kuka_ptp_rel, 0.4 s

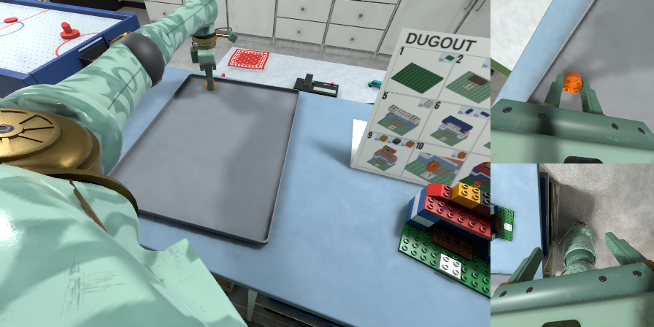R joints 156 75 -97 129 -113 149 -141, 339 -323 296, 0 0 -100, -63 -78 0, 110. L joints 84 57 -48 33 101 -111 -24, 544 652 25, 0 0 -100, -52 -85 0, 30. Torso joints 179. Base. Head 50 51. Camera 191 58 444, 41 48 -78, 76 -65 0

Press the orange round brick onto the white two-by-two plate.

L: PTP_REL {A1 -5.54, A2 4.48, A3 0.68, A4 15.49, A5 5.53, A6 -3.10, A7 9.93}
L: GRIP(0.9)
